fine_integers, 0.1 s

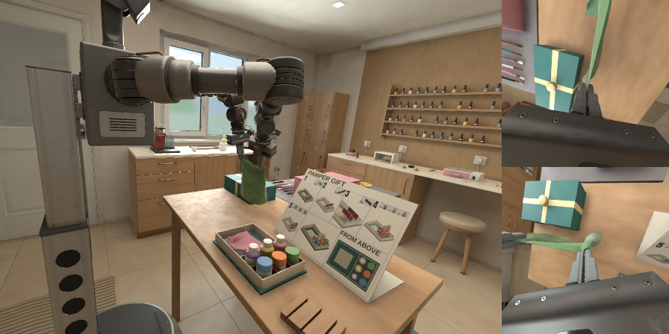R 571 -189 261, 32 38 -87, 40 -89 -24, 2. L 575 -24 262, 21 0 -98, -98 2 -21, 2. Base. Camera -50 -936 466, 59 78 -22, 80 -59 8
57073,-18894,26111,-27153,-4987,-5605,202,57540,-2358,26207,-20870,21353,-2163,178,0,0,0

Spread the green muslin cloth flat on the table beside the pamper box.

57269,-19009,25893,-27389,-4402,-5273,45,57722,-2255,26035,-20804,21303,-2130,104,0,0,1
